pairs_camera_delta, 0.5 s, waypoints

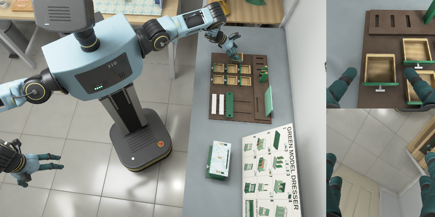R -431 222 841, 7 41 91, 88 -45 13, 112, tips 19 -66 131, 19 66 131, -19 66 131, -19 -66 131. L 446 -343 1408, 81 33 49, -12 91 -41, 112, tips 19 92 115, 19 -92 115, -19 -43 131, -19 43 131. Base. Camera 1261, -7 -41 -91

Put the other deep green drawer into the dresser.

R: position x=+0 y=+0 z=+0 | L: position x=+4 y=+16 z=+37 grip=-1 thumb thumb_x=+0 thumb_y=-1 thumb_z=+1 index index_x=+0 index_y=+0 index_z=+1 middle middle_x=+0 middle_y=+0 middle_z=+0 ring ring_x=+0 ring_y=+0 ring_z=+0 | base forward=+0 left=+0 turn_left=+0.0
